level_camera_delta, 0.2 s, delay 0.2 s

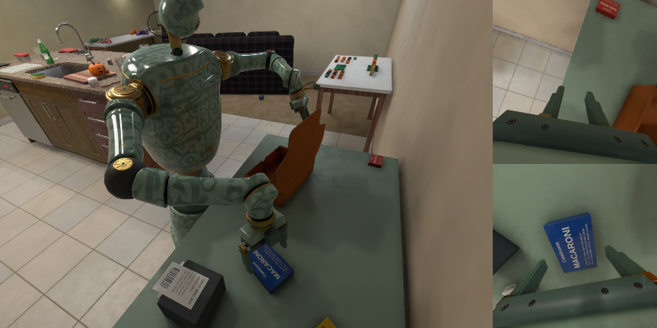R 28 576 352, 10 99 -14, 80 1 60, 110. L 262 506 990, 40 91 -14, -34 1 -94, 40. Base. Camera 638, -3 60 80, 100 5 0

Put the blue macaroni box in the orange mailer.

R500524501500499500501 L500500500 B500500500
